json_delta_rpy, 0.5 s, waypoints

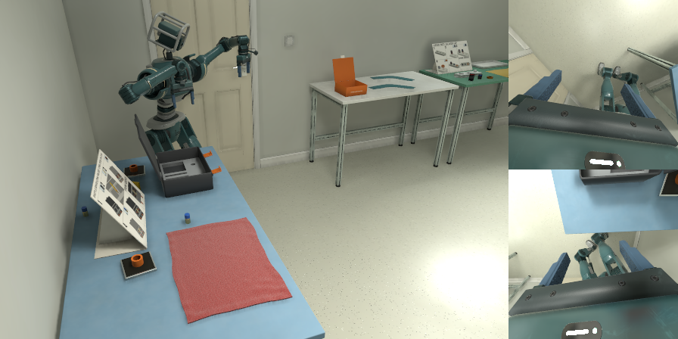R 298 -266 298, 1 1 -100, -57 -82 -1, 92. L 362 334 334, 0 0 -100, 0 -100 0, 110. Base. Camera 1570 -1947 945, -40 79 -46, 90 44 -3

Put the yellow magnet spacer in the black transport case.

{"right": {"position": {"x": -54.2, "y": -91.9, "z": 4.7}, "rotation": {"roll": 0.0, "pitch": 0.3, "yaw": -17.4}, "grip": 0.81}, "left": {"position": {"x": -0.1, "y": 0.0, "z": 0.0}, "rotation": {"roll": 0.1, "pitch": 0.0, "yaw": 0.0}}, "base": {"forward": 0.1, "left": 0.2, "turn_left": 0.0}}
